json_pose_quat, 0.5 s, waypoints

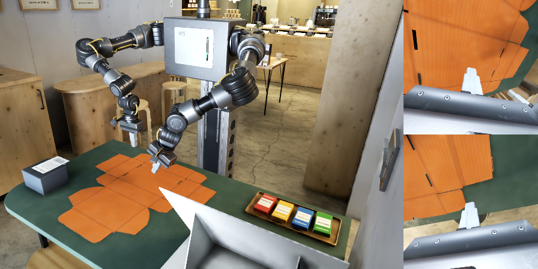R 407 -147 57, -1 5 -100, 0 -100 -5, 0. L 515 77 49, 0 -44 -90, 0 -90 44, 0. Base. Camera 1262 775 672, -77 -49 -42, -55 84 2
{"right": {"position": [0.407, -0.147, 0.057], "rotation": [0.025, -1.000, -0.002, 0.006], "gripper": 0.000}, "left": {"position": [0.515, 0.077, 0.049], "rotation": [0.226, 0.974, 0.000, -0.002], "gripper": 0.000}, "base": [0.000, 0.000, 0.000]}

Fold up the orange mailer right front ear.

{"right": {"position": [0.406, -0.147, 0.020], "rotation": [0.016, -1.000, -0.002, 0.005]}, "left": {"position": [0.520, 0.058, 0.006], "rotation": [0.241, 0.971, -0.001, 0.001]}}
